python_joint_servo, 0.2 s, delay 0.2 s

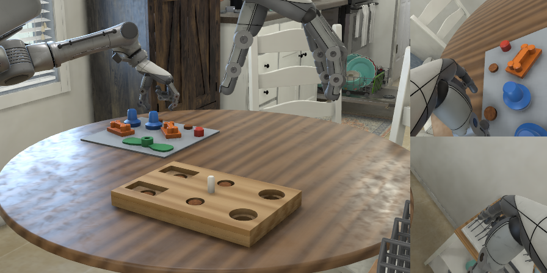R joints 83 93 -56 105 -102 91 -119, 562 -410 329, -1 0 -100, 87 -50 0, 104, tips 9 -10 133, 25 112 135, 7 113 135, -11 113 131. L joints 40 61 -17 64 83 -71 -33, 704 583 51, 0 -1 -100, -88 48 0, 35, tips 14 -15 125, 16 -86 127, 6 -47 80, -11 -43 71. Torso joints 602. Base. Camera 242 -993 470, 34 89 -30, 93 -36 -1
right.servo_j([1.456, 1.624, -0.974, 1.835, -1.775, 1.584, -2.083])
right.gripper.move(0.104)
right.move_thumb(0.009, -0.010, 0.133)
right.move_index(0.025, 0.112, 0.135)
right.move_middle(0.007, 0.113, 0.135)
right.move_ring(-0.011, 0.113, 0.131)
left.servo_j([0.705, 1.072, -0.293, 1.125, 1.448, -1.235, -0.580])
left.gripper.move(0.035)
left.move_thumb(0.014, -0.015, 0.125)
left.move_index(0.016, -0.086, 0.127)
left.move_middle(0.006, -0.047, 0.080)
left.move_ring(-0.011, -0.043, 0.071)
torso.move(0.602)
base.move(0.000, 0.000, 0.000)

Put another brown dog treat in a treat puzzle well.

left.servo_j([0.694, 1.061, -0.298, 1.116, 1.431, -1.210, -0.585])
left.move_thumb(0.013, -0.015, 0.126)
left.move_middle(0.007, -0.047, 0.080)
left.move_ring(-0.011, -0.044, 0.070)
